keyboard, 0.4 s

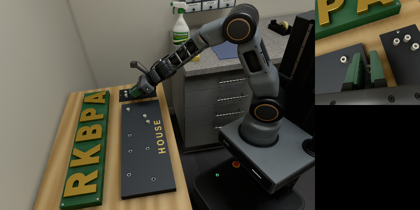R -160 591 783, -81 59 3, 3 -1 100, 13. Base. Camera 1523, -6 65 75, 100 9 0

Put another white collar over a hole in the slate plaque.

> d1 r1 s91 q10 x13
